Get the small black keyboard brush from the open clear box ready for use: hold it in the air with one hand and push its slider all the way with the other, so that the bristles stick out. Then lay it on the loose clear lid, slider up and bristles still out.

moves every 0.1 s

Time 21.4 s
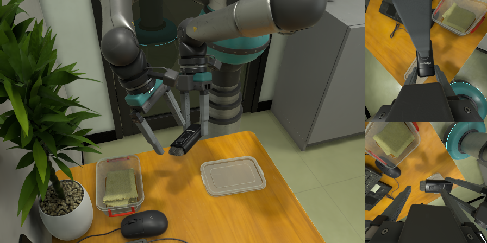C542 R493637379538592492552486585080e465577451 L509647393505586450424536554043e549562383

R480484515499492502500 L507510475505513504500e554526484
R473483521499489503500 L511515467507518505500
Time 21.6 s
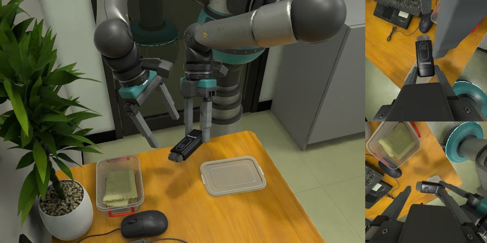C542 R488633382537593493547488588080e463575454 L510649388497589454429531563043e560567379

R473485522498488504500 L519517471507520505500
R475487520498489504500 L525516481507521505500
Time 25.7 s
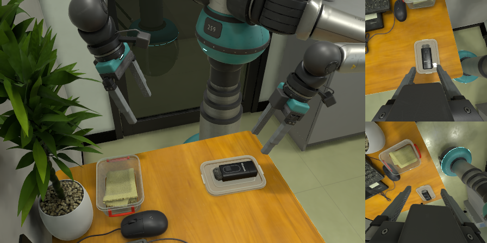C542 R475626393532595498529493595080e455569461 L545647386460591493482500598056e629603418

hold
hold
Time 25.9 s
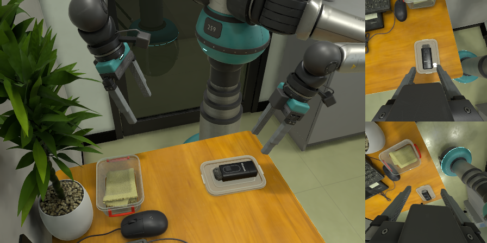C542 R475626393532595498529493595080e455569461 L545647386460591493482500598056e629603418

hold
hold
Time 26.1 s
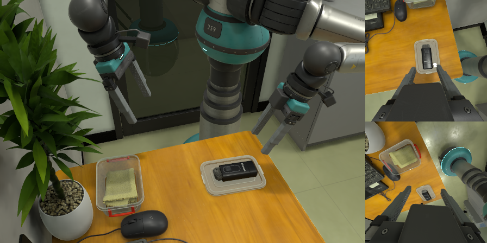C542 R475626393532595498529493595080e455569461 L545647386460591493482500598056e629603418

hold
hold
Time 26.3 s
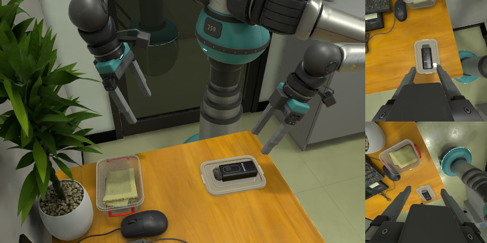C542 R475626393532595498529493595080e455569461 L545647386460591493482500598056e629603418

hold
hold
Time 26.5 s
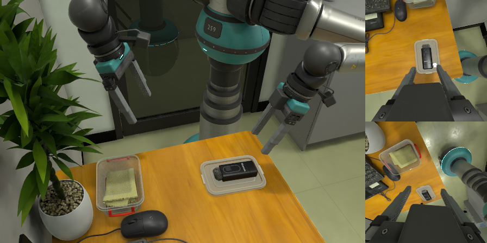C542 R475626393532595498529493595080e455569461 L545647386460591493482500598056e629603418

done
